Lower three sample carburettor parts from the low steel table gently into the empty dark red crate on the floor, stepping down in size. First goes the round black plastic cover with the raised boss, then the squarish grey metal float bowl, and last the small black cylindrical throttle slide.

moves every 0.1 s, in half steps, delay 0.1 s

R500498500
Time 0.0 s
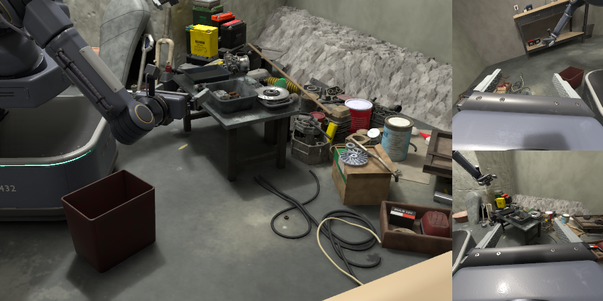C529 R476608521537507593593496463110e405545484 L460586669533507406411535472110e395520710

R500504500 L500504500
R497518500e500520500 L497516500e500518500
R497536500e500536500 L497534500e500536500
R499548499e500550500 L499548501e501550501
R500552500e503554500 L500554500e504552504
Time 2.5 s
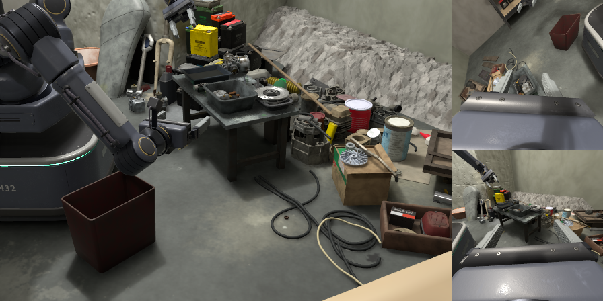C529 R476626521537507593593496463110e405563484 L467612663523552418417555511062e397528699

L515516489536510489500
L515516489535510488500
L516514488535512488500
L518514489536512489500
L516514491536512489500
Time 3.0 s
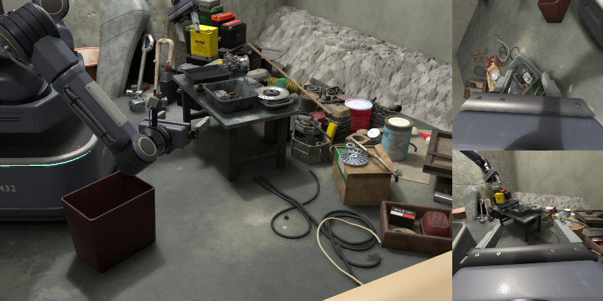C529 R476626521537507593593496463110e405563484 L472616660522573436425555537062e399523692

L516514491536512489500
L518514489535512488500
L519516488535516488500
L520516486533518490500
L522516485532520491500
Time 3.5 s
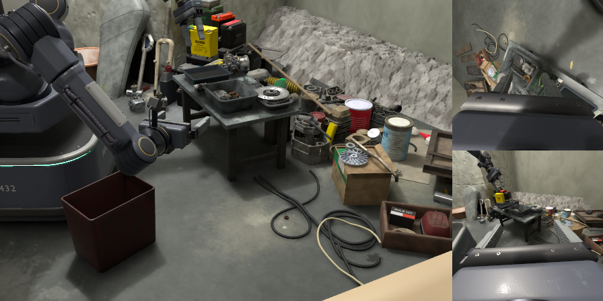C529 R476626521537507593593496463110e405563484 L477620657523588458437546563062e402520683

L523514483531520490500
L524516482529522491500
L524516482528524493500
L524518482527526494500
L527516479527528494500
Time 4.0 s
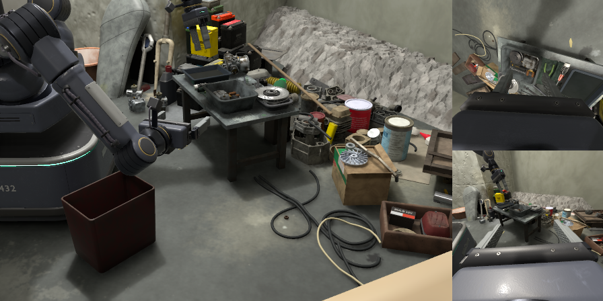C529 R476626521537507593593496463110e405563484 L483624652523595477456531584062e408521672

L528516477522530496500
L527518476521532497500
L526518477520532499500
L528518474518534500500
L528518474516534503500
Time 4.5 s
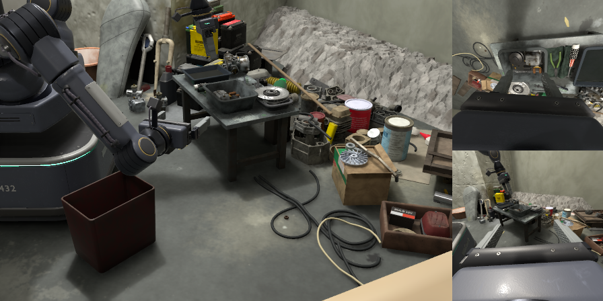C529 R476626521537507593593496463110e405563484 L491629646520598490483513598062e417526663

L527518473514536505500
L527516473512536505500
L527516473510536507500
L527518473509536508500
L527518473508536509500
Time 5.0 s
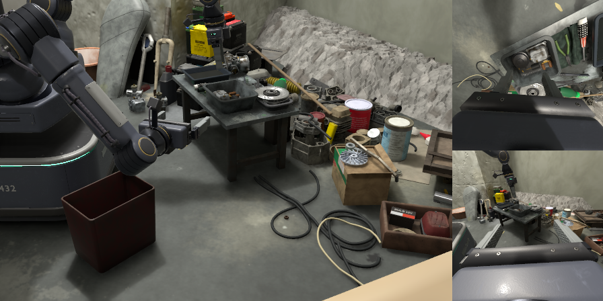C529 R476626521537507593593496463110e405563484 L498634638511599496516502599062e426536657

L525518474506534511500
L524522476506534511500
L520546478506530511500
L516568482505526510500
L509568490
